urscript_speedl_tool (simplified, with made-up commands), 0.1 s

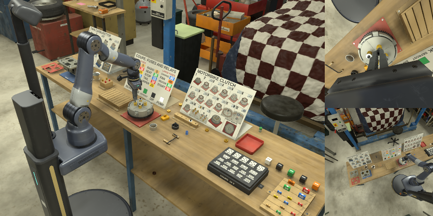R -166 959 1595, 1 100 0, -45 0 90, 8. Base. Camera 1099, 0 55 84, 100 0 0

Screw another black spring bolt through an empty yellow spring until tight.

speedl(in_tool([0.002, 0.005, 0.015, 0.00, 0.00, 0.00]), a=5)
rq_move(254)
set_base([0.000, 0.000, 0.00])
